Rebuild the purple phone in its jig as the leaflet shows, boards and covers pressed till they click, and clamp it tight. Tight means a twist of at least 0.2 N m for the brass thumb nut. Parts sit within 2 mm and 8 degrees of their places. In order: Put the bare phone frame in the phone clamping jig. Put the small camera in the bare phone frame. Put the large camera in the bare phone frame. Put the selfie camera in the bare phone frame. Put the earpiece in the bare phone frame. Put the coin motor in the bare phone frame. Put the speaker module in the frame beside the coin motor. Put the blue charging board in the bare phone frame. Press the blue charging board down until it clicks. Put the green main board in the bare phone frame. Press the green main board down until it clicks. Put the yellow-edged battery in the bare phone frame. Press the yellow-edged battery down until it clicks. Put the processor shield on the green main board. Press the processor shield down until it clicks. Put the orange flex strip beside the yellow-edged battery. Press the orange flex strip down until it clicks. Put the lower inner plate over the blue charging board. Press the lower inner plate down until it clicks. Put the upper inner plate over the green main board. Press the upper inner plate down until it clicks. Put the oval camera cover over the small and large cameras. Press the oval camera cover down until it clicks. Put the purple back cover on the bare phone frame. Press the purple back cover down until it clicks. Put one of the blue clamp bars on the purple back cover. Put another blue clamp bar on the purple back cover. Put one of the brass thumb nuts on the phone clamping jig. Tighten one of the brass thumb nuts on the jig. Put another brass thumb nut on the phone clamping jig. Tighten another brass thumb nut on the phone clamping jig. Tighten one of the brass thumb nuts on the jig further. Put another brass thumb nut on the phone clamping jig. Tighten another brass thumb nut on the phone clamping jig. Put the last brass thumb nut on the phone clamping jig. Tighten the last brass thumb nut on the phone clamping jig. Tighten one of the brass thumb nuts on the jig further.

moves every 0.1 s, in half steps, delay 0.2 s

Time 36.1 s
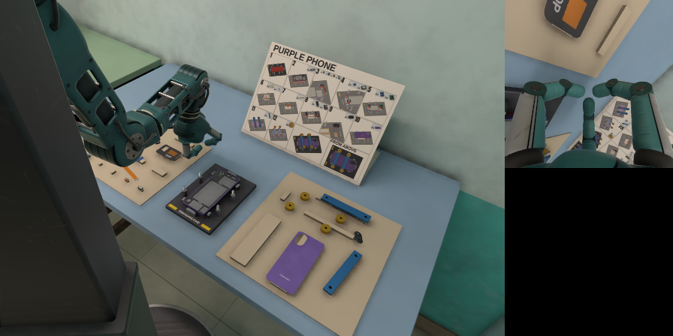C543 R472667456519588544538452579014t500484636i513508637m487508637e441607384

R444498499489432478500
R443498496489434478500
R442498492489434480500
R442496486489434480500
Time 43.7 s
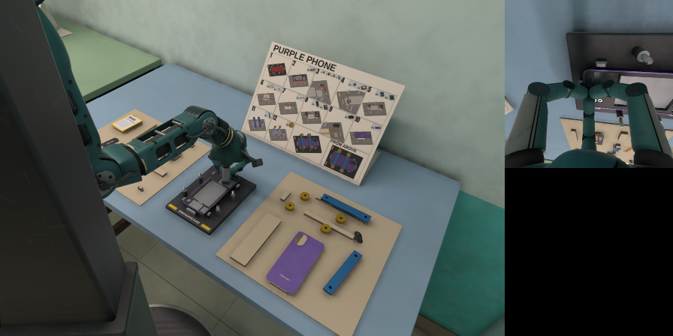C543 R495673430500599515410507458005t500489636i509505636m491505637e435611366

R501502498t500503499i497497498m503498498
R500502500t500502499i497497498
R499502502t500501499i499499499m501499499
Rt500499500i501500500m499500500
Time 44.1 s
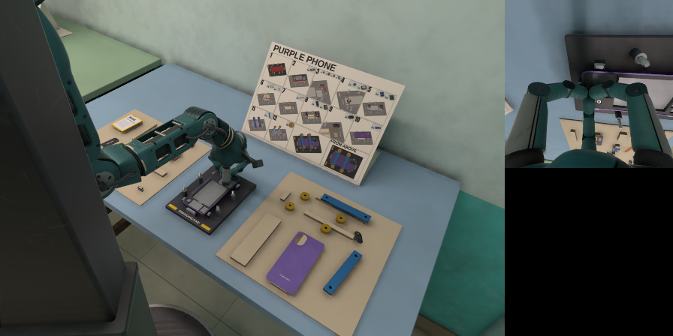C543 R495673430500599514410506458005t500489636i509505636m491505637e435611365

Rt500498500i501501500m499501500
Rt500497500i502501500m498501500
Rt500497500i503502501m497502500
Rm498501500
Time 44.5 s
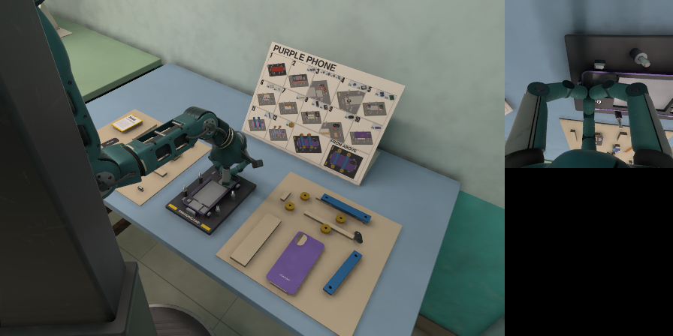C543 R495673430500599514410506458006t500488636i509505636m490506637e435611365

Ri503502501
Rt500499500
R500494500
R500486500498500501500i502501501
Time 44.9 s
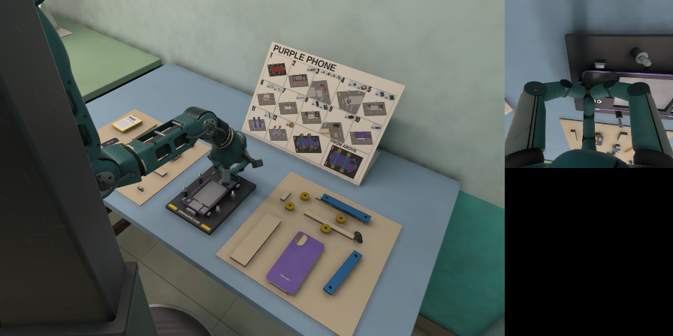C543 R495673430500599514410506458011t500485636i511506636m488507637e435611365

R501472502483500501500t500501500m499501500
R501462504473500501500
R501472504479500500500
Rt500500501
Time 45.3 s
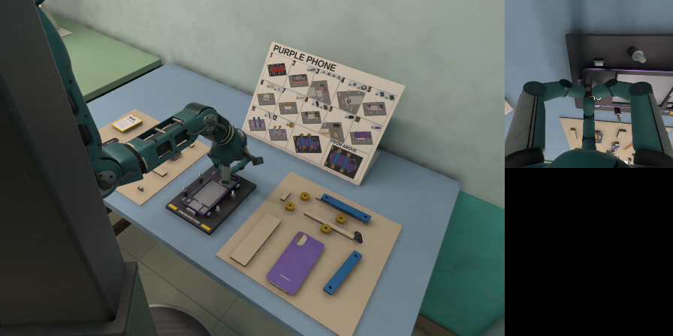C543 R495669430500600507409503458013t500485636i513507637m488507637e437610369

hold
hold
R482488497t500498500i502501500m498501500
R462478494500504500500
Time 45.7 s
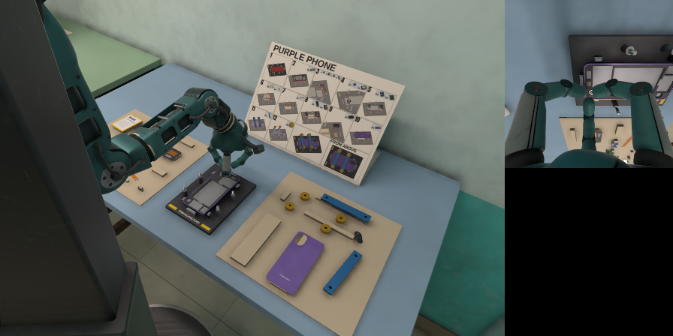C543 R495667430500600501409500458013t500485637i513507637m487508637e438610370

R430480489498512499500
R405490484498518499500
R391498482500524500500
R389500481499530502500
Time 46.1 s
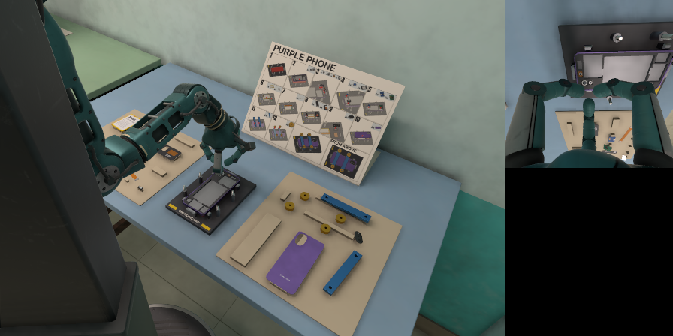C543 R485663428500600500407500463017t500484637i515508637m485508637e433611364

R391502482499532502500
R391502482499534502500
R391502482499534502500
R392504484499532502500
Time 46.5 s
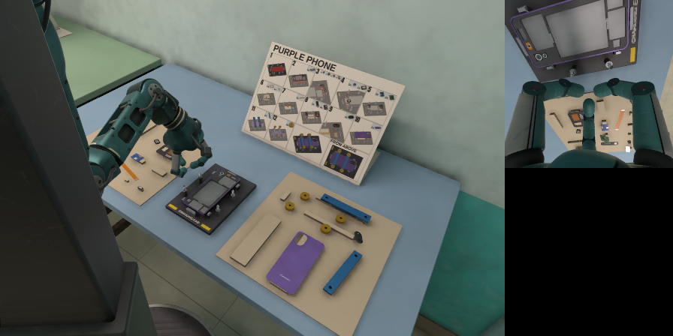C543 R462663424501600500401501483017t500483637i515508637m485509637e431611355

R403514483499526502500
R421524486499518504500
R450532492499512504500
R476534497497508503500
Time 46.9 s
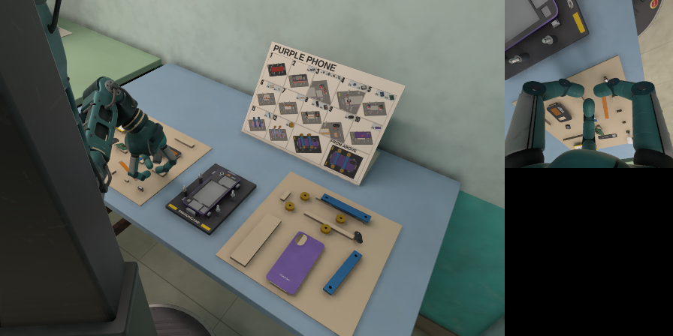C543 R441665420502600501400502504017t500483637i515509637m485509637e433611355

R492522500
R498508501
hold
R500500500
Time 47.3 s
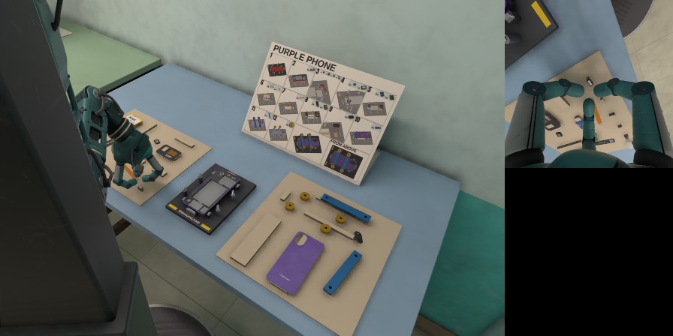C543 R436670419501600500400501509017t500483637i515509637m485509637e433611356

R500502500
R502516499
R502530499
R501532498
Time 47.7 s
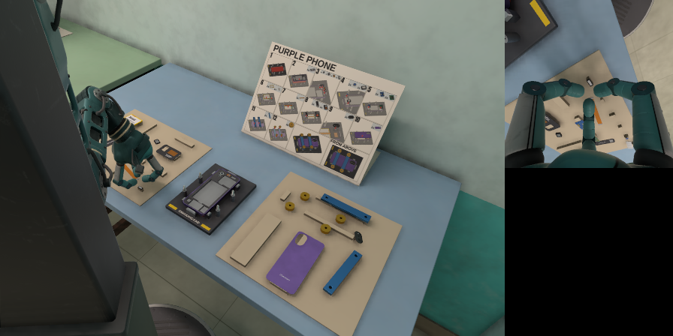C543 R436671419500600500400500509017t500483637i515509637m485509637e433611356

R500524500
R500516500
R500508500
hold
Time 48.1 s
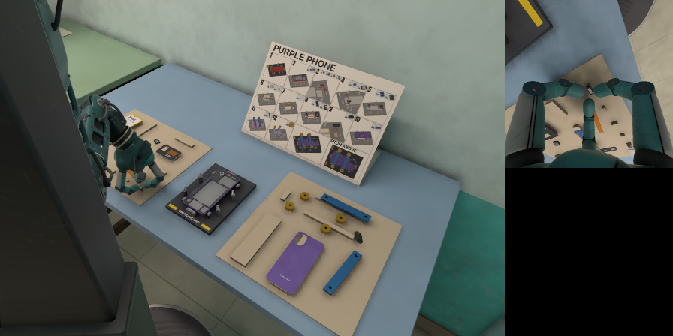C543 R436677419500600500400500509017t500483637i515509637m485509637e433611357

hold
Rt500503500i497499500m503498500
Rt500505500i495497500m505497500
Rt500505500
Rt500500499i499499499m501499499
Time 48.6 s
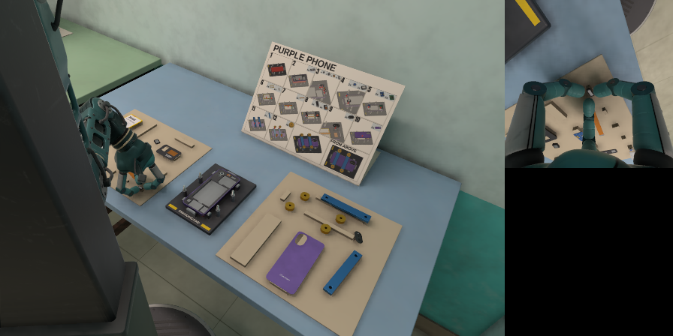C543 R436677419500600500400500509010t500487637i512507637m488507637e433611357

Rt500502498i497498497m504498497
Rt500504497i495497496m506497496
hold
hold
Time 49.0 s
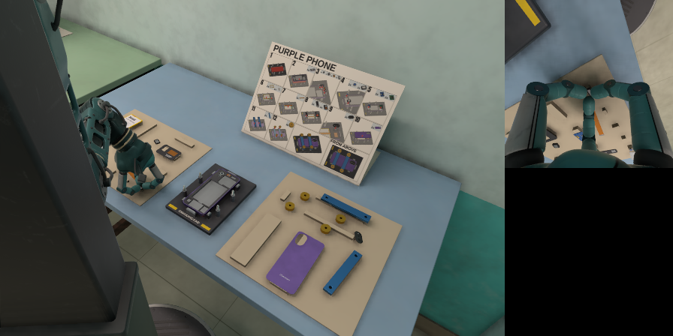C543 R436677419500600500400500509007t500488636i510506636m490506636e433611357

hold
hold
R502476501
R512452501
R546440507
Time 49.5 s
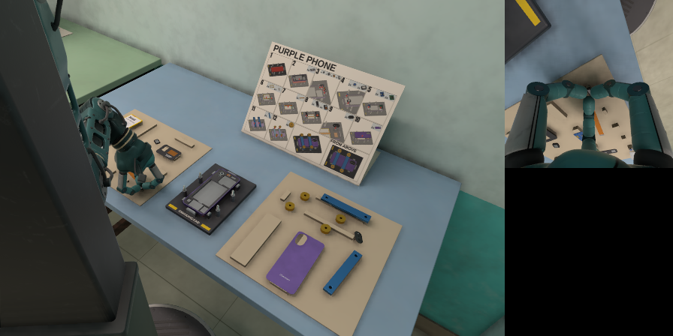C543 R436675419500600500400500509007t500488636i510506636m490506636e433611356

R580446510
R606464513
R620486517
R626498519
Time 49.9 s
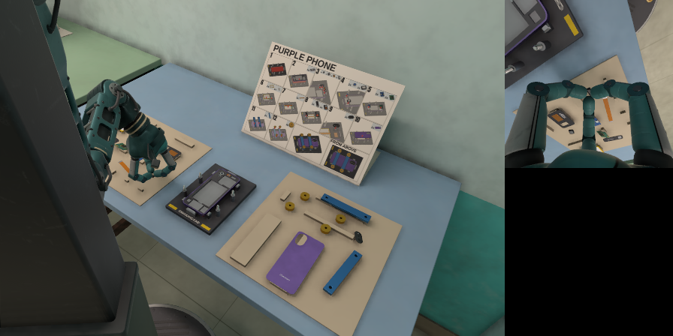C543 R451665421499600500400499509007t500488636i510506636m490506636e431611357

R624502516
R624502516
R624500516
R612502515
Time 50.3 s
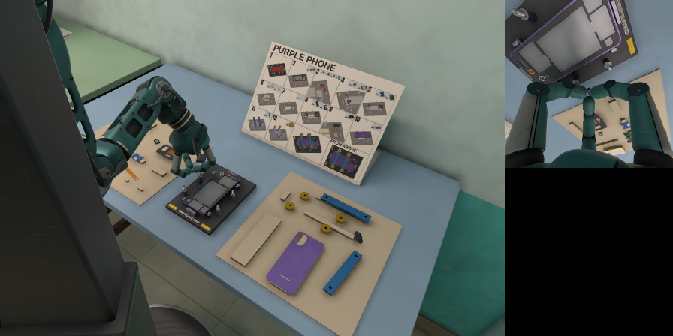C543 R477665425499600500400499509007t500488636i510506636m490506636e433611366

R596508514
R568516511
R540520505
R516514502
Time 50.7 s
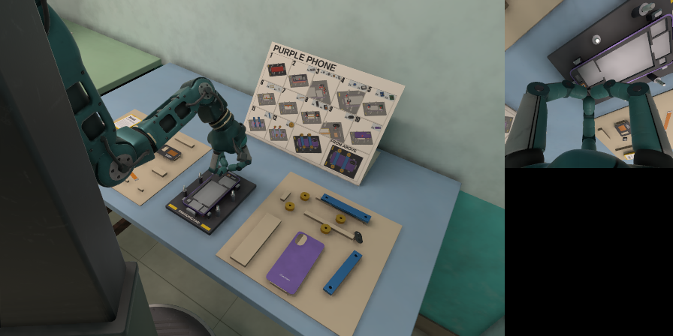C543 R497666428499600499400499509007t500488636i510506636m490506636e441609376

R504506501
hold
hold
R500506500506500493500
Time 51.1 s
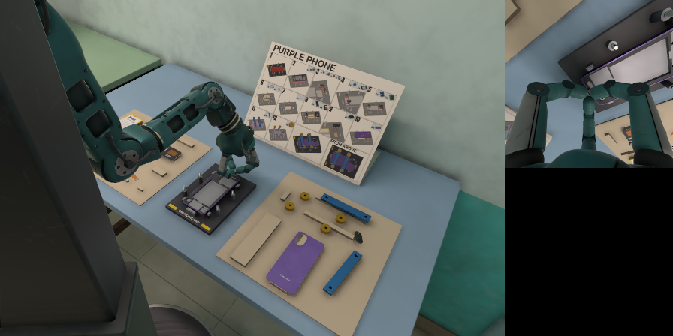C543 R499668428500600500400500509007t500488636i510506636m490506636e442609377

R500512500510500486500
R500514500509500484500
R500514500509500484500
R498514499
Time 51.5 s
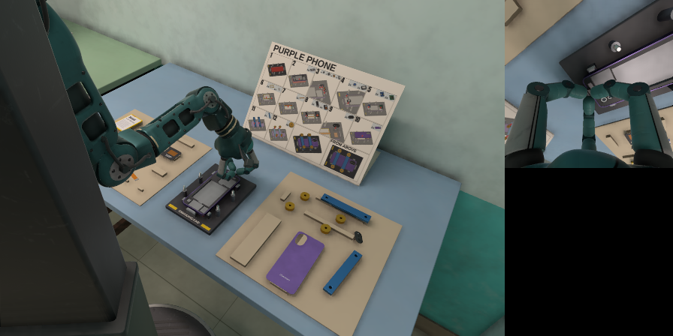C543 R499670428507600505401507509007t500488636i510506636m490506636e439610373

R500514500503500497500
R502510501
R500506500
hold
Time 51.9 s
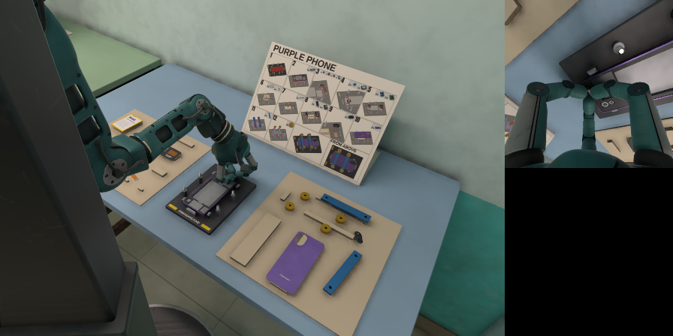C543 R500673428512599508401511509007t500488636i510506636m490506636e438610372

R496502499
R496502499
R496502499
hold
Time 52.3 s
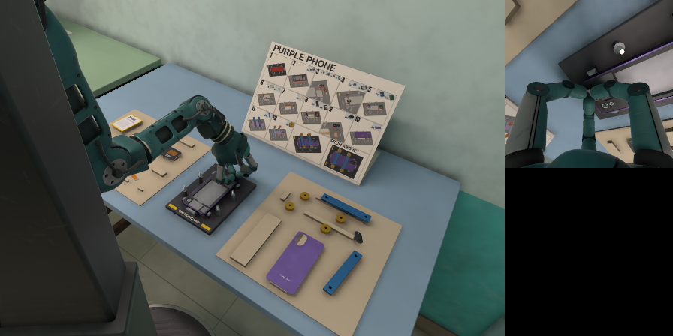C543 R499673428512599508401511509007t500488636i510506636m490506636e438610371

R500500500t500503498i496498498m504498497
Rt500501499i499499499m501499499
Rt500499500i501500500m499500500
Rt500498500i501501500m499501500
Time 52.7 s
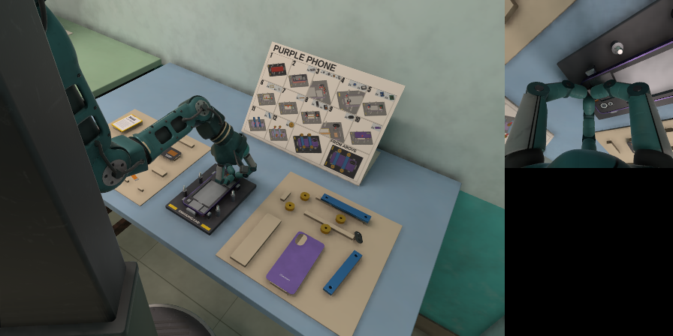C543 R499673428512599508401511509007t500488636i510506636m490506636e438610371

Rt500497500i502501500m498501500
Ri503501500m497502500
hold
hold
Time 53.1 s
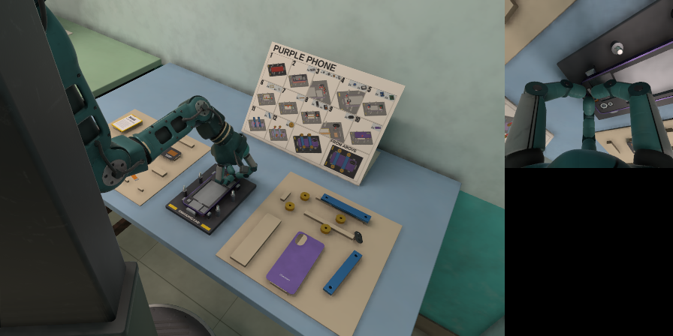C543 R499673428512599508401511509012t500485636i512507636m488507636e438610371

R500498500
R500494500
R500486500498500501500
R502472501492500512500t500499500
R503462503487500523500
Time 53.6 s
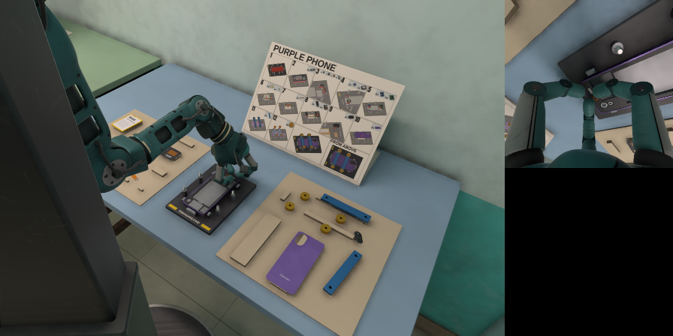C543 R499672428512599507401511509014t500485636i513508636m487508636e438610371

R503472503488500520500
hold
hold
R474496503500494500500
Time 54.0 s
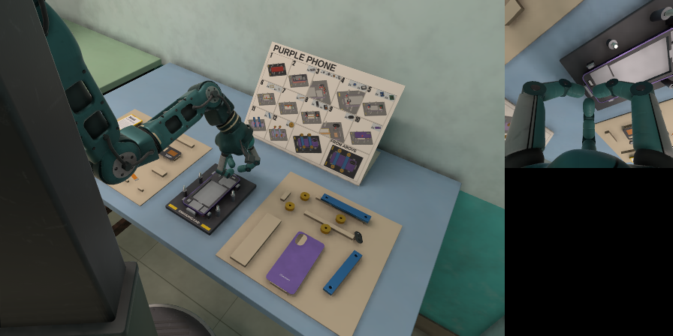C543 R499667428500600500400500508015t500484636i513508636m487508636e442609377

R445492510500488500500t500501500
R414494519500476500500
R391498526500464500500
R378500526500452500500
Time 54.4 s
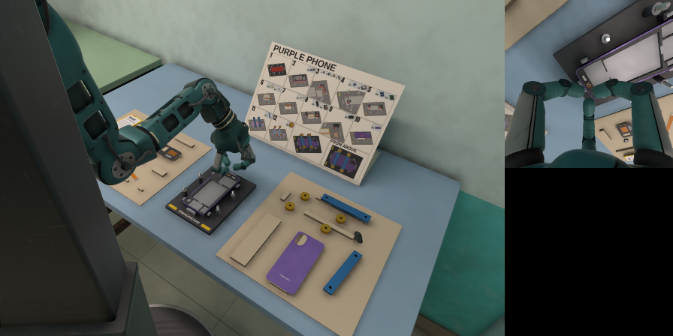C543 R492665430500600500400500503014t500484636i513508636m487508636e438610373

R376500526501446502500
R376502526501442502500
R376502526499438502500
R376500526499436502500
